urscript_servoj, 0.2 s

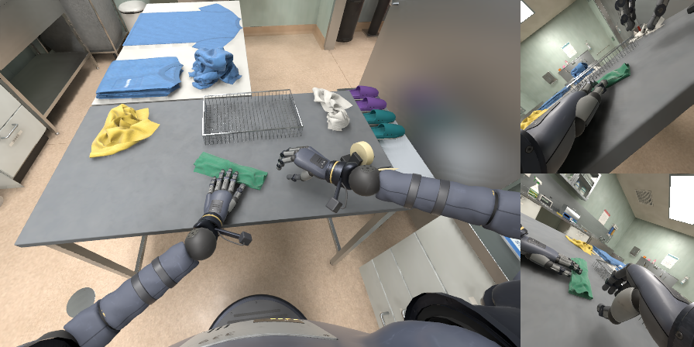R joints 44 62 -77 113 -17 -4 81, 499 -122 911, 34 46 -82, 59 58 57, 26, tips 15 26 124, 21 67 125, 4 67 125, -13 68 122, -28 69 109. L joints 6 27 -52 109 -29 -47 63, 470 53 794, 41 -15 -90, -89 18 -43, 31, tips 55 -104 75, 27 -145 94, 4 -154 100, -18 -148 93, -40 -123 86. Torso joints 736. Base. Head -6 54. Camera 123 -8 1438, 58 -6 -81, -10 -99 0
servoj([0.7622, 1.0752, -1.3453, 1.9639, -0.2982, -0.0784, 1.4187]) # right
rq_move(185) # right
set_thumb([0.015, 0.026, 0.124]) # right
set_index([0.021, 0.067, 0.125]) # right
set_middle([0.004, 0.067, 0.125]) # right
set_ring([-0.013, 0.068, 0.122]) # right
set_little([-0.028, 0.069, 0.109]) # right
servoj([0.1055, 0.4734, -0.9034, 1.9045, -0.4994, -0.8271, 1.1059]) # left
rq_move(173) # left
set_thumb([0.055, -0.104, 0.075]) # left
set_index([0.027, -0.145, 0.094]) # left
set_middle([0.004, -0.154, 0.100]) # left
set_ring([-0.018, -0.148, 0.093]) # left
set_little([-0.040, -0.123, 0.086]) # left
set_torso([0.736])
set_base([0.000, 0.000, 0.0000])
set_head([-0.1017, 0.9478])

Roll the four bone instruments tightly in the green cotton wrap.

servoj([0.7640, 1.0745, -1.3468, 1.9630, -0.2976, -0.0785, 1.4188]) # right
set_middle([0.004, 0.068, 0.126]) # right
servoj([0.0741, 0.4549, -0.8982, 1.9165, -0.5351, -0.8619, 1.1172]) # left
rq_move(180) # left
set_index([0.027, -0.143, 0.097]) # left
set_middle([0.004, -0.151, 0.105]) # left
set_ring([-0.018, -0.145, 0.097]) # left
set_base([0.000, 0.000, 0.0002])
set_head([-0.1046, 0.9470])
